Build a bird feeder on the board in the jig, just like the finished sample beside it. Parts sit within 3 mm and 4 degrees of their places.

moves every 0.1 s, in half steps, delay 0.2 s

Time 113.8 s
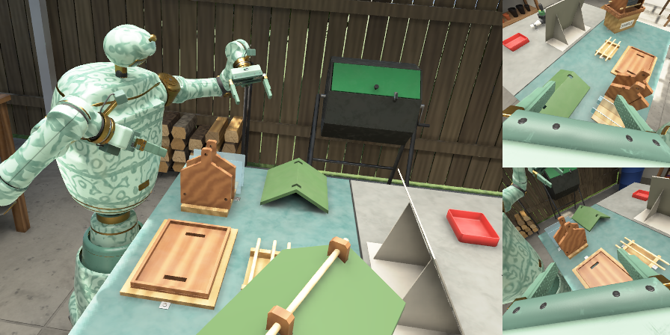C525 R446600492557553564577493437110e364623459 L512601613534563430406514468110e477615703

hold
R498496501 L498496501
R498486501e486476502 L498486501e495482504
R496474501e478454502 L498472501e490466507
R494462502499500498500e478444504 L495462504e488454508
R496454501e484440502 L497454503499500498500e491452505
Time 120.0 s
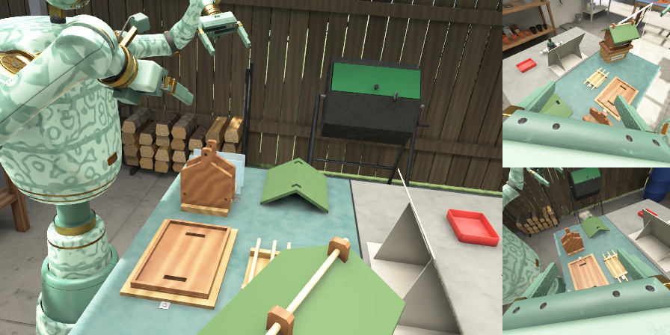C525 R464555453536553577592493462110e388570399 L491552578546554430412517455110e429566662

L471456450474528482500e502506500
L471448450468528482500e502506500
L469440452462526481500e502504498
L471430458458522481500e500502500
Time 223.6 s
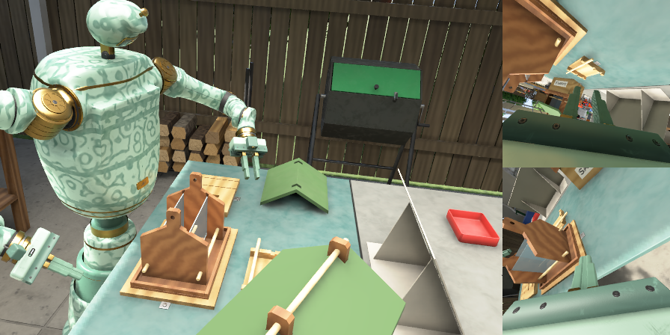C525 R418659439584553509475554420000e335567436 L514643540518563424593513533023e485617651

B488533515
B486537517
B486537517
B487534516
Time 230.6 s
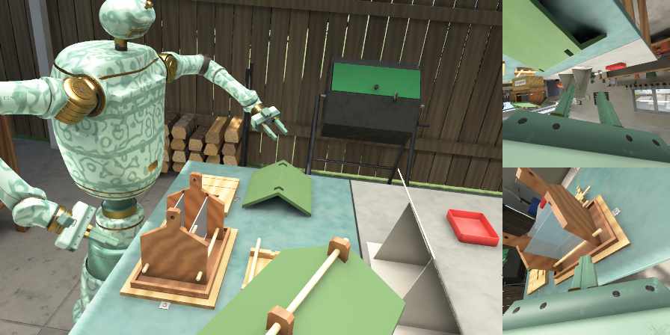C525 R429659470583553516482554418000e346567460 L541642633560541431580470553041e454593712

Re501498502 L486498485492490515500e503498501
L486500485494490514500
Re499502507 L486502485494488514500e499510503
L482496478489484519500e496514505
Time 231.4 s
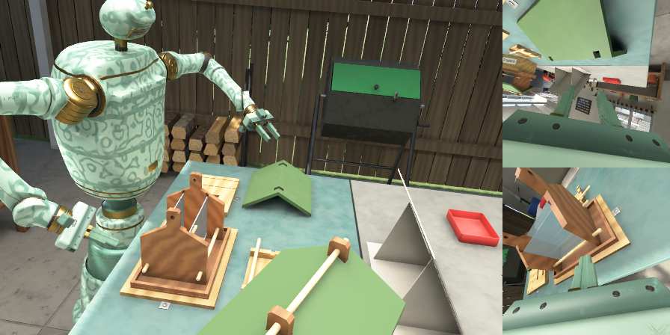C525 R429659471583553516482554418000e346567461 L533642625560545434572505569041e454592712

L476502476485484523500
L490506489497496506500
L505508504509510486500
L517512516518518473500
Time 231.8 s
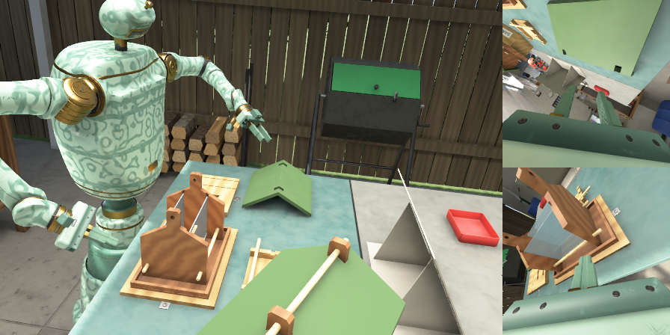C525 R429659470583553516482554418000e346567461 L526642618560549437554533577041e454597711

L524514524522524464500
L527514526525526460500
L526514525526526459500
L526514525526526459500
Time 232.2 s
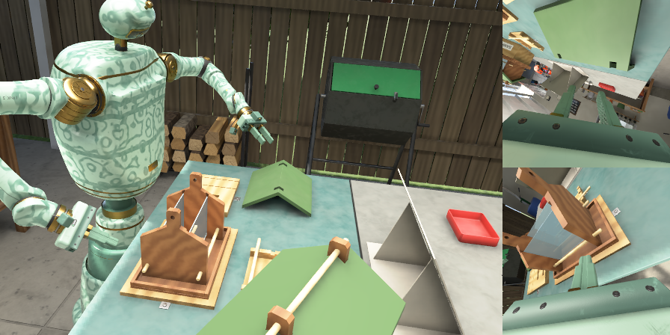C525 R429659470583553516482554418000e346567461 L529644621560546435568514572041e454597711

L526514525526526459500
L527514527525526460500
L527514526525524462500
L524514526527524461500
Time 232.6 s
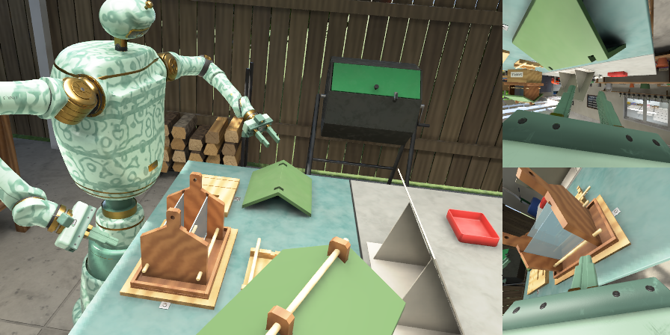C525 R429659470583553516482554418000e346567461 L534648626560541431580477556041e455596711

L524514524526526459500
L526514525525526460500
L526516525525526460500
L525516523525524462500
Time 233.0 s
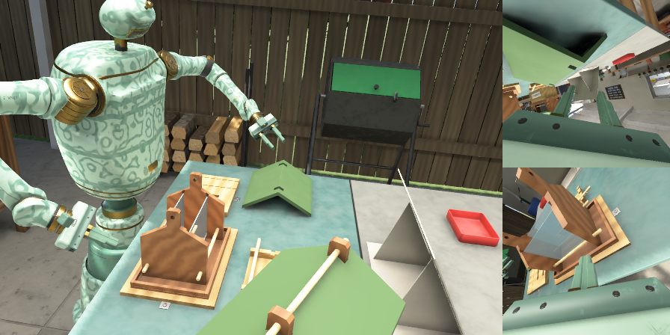C525 R429659470583553516482554418000e346567461 L540651632558538427577444532041e457596710

L524516521524524463500
L525514514521520467500
L524516503517514476500
L520514494509508486500
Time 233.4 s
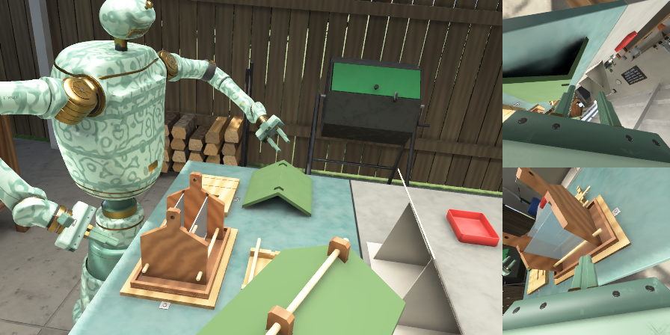C525 R429659470583553516482554418000e346567461 L546654637553536423560420505041e459600708

L514508488504504494500
L506504490
L503500496
hold
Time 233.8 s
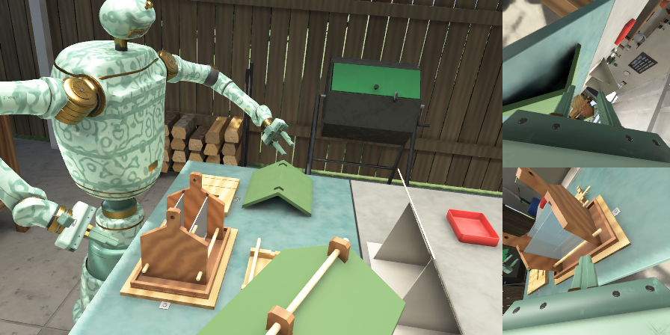C525 R429659470583553516482554418000e346567461 L550657637552536422550414493041e462605705

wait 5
L498500501
hold
hold
L500498500
hold
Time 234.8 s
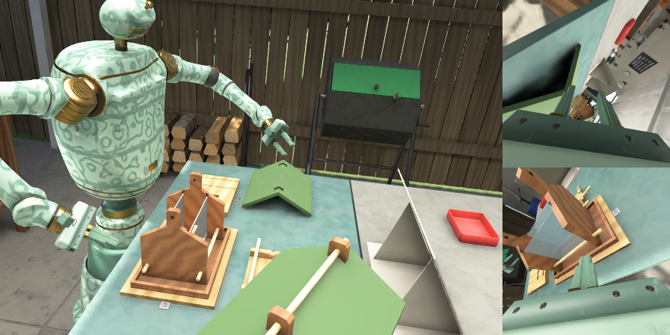C525 R429659470583553516482554418000e346567461 L550658636552536422550414494041e463605705

hold
L499506498
L500514496
L502526490
L503538485
L503542480
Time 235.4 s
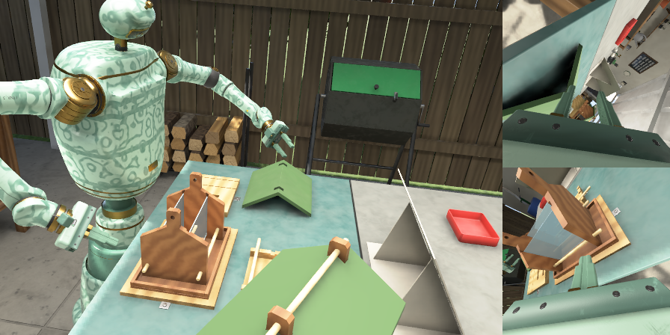C525 R429659470583553516482554418000e346567461 L550660635552536422550414493041e463606704

L507538478
L510530477
L512522476
L514516475
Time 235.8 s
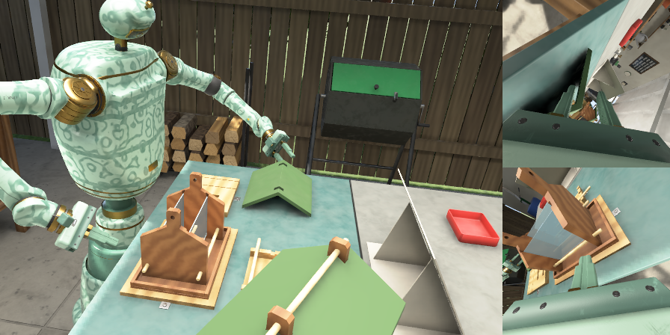C525 R429659470583553516482554418000e346567461 L552669631552536422550414494041e465613700

L515512477
L513510477
L512508480
L509504486
